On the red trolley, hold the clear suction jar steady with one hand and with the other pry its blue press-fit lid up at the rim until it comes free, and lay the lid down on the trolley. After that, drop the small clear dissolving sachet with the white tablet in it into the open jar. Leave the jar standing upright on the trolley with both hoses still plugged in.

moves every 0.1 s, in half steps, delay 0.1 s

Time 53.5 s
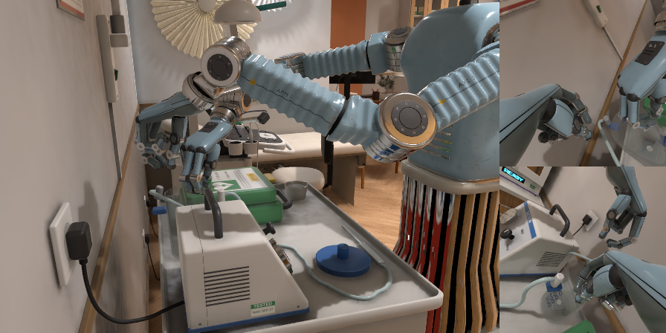C516 R469572463500600500445500416000t516582626i525598627m507598627r490565558l478562551e529514557 L455549436500600500588500453012t516425627i525397628m507397627r491436571l479439563e555531407

R509498505502494500500
R509500505500494498500
R507502505
R505502505500496500500
R505502503
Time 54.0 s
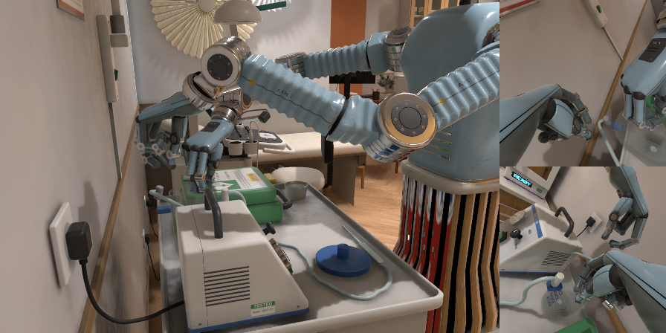C516 R471573464500600500449500414000t516582626i525598627m507598627r490565558l478562551e529514558 L455549436500600500588500453012t516425627i525397628m507397627r491436571l479439563e555531407

hold
hold
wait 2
R502498500500498500500 L492510517500504500500t500498500
R504496499 L481522537500506500500t500495498i500503499m500503499r500501499l501500499
R502496500500496500500 L473532552500508500500t500497500m500503500r500501501l501500500
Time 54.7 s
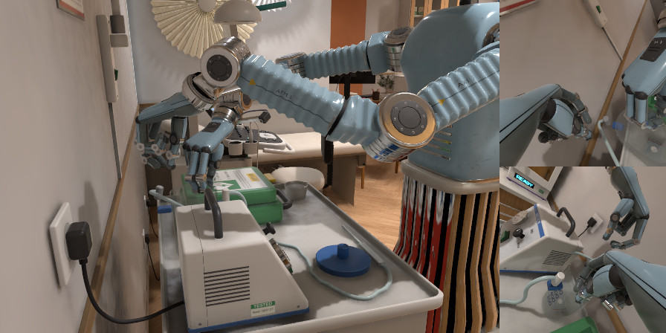C516 R471573464500600500450500413000t516582626i525598628m507597627r490565558l478562551e530514559 L454550437500600500588500452011t516425627i525397628m507397627r491436571l479439563e555531408

R502496500500492500500 L471534555498508500500t500499498i500500499m500500499r500501500l501500499
R502498500500492500500 L479534539500506500500t501492497i499505498m500505498r500500497l501500497
R502500500500494500500 L491532521t501485493i498509497m499509496r500500496
R504500497500494500500 L497520508t501485494i498510498m499510497r500500496l501500496
R504500497502494500500 Lt499507503i501498502m500498502r500500503l500500503
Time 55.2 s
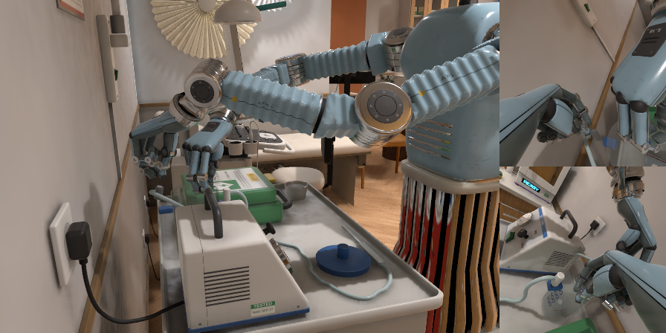C516 R471573464500600500455500411000t516582626i525598628m507597627r490565558l478562551e530515559 L448559449501600500585499447000t517415623i524403625m506403625r491437568l480439560e551528418

R502500500 Lr499500501l500500501
R500500500 Lt500510503i501497501r499499504l500500504
Lt500502500i500500499m501500500r500499500l501500500
Lt501493497i499505498m500505498r500499497l501500497
Lt501486495i499509498m499508497r500500496
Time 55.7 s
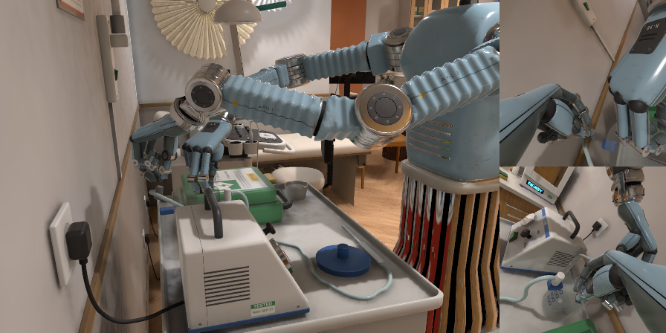C516 R472573464500600500457500410000t516582626i525598627m507597627r490565558l478562551e529515558 L448560449501600500585500447004t516422626i525401627m507402627r490437571l479440562e551528418

Lt501486494i499508498m499508497r500500496l501500496
Lt501491496m500505498r500500496l501500497
Lt500507503i501495502m501493503r500500503l501501504
L502508500t500507503i501494502r499499504l501501504
L502516502t499507502m500494502
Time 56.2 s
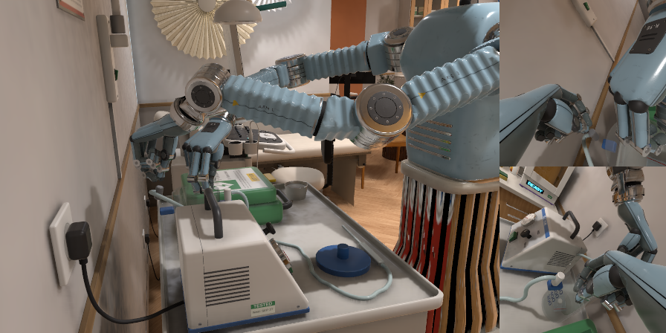C516 R472573464500600500457500410000t516582626i525598627m507597627r490565558l478562551e529515558 L448560449500600500585500447000t517415623i525405626m507406625r491437566l480440558e551528418

L504520501t499504501r500500503l500499502
L504518501i499500500r500500502
L504518499t500501501
L504516499
L504516499
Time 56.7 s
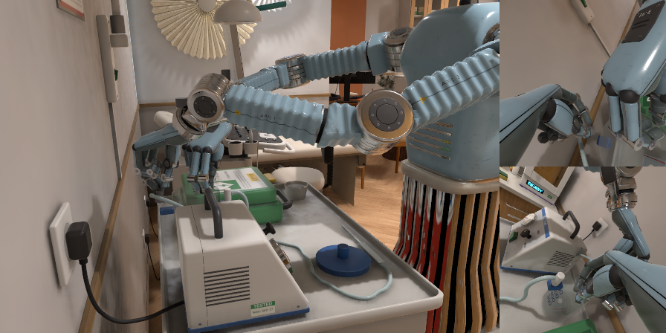C516 R472573464500600500457500410000t516582626i525598627m507597627r490565558l478562551e529515558 L449565449501600500585500447005t516422626i525400628m507400627r491437571l479439562e552531418

L504512499
Rt500509497 L502508500
hold
L502500500
hold
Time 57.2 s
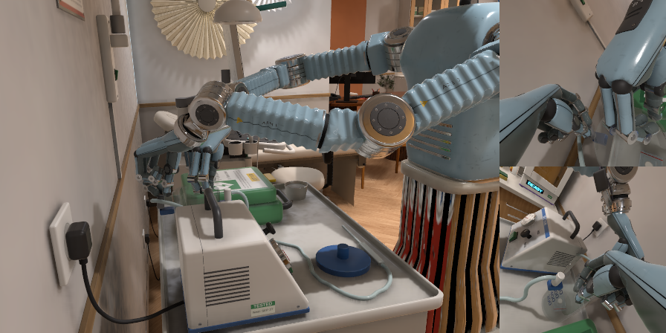C516 R472573464500600500457500410000t515581626i525598627m507597627r490565558l478562551e529515558 L449568449500600500585500447005t516422626i525400628m507400627r491437571l479439563e552533418

hold
hold
hold
L498492500
L496484501
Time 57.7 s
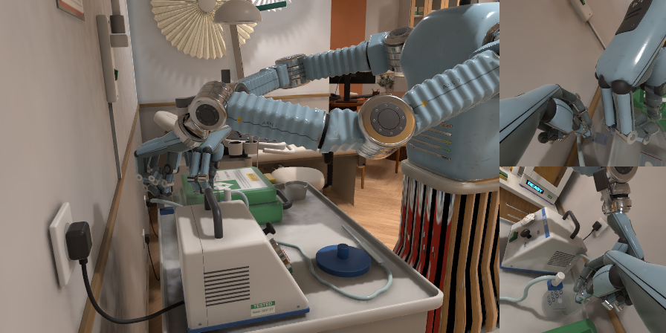C516 R472573464500600500457500410000t515581626i525598627m507597627r490565558l478562551e529515558 L449568449501600500585500447005t516422626i525400628m507400627r491437571l479439563e552533418

L494484503
L494488501
L496494501
L500502500
L504508499
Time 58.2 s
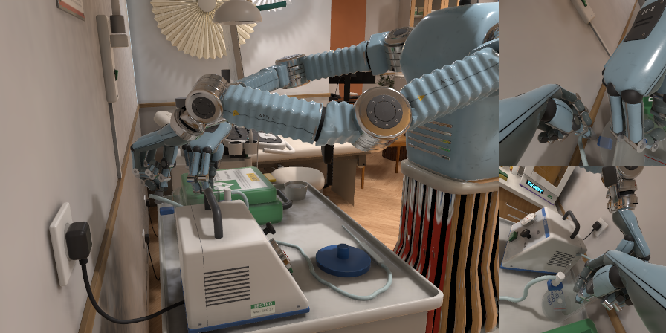C516 R472573464500600500457500410000t515581626i525598627m507597627r490565558l478562551e529515558 L448565449501600500585500447005t516422626i525400628m507400627r491437571l479439563e551530419

L506512499
L508514499
L506510501
L504506499
hold
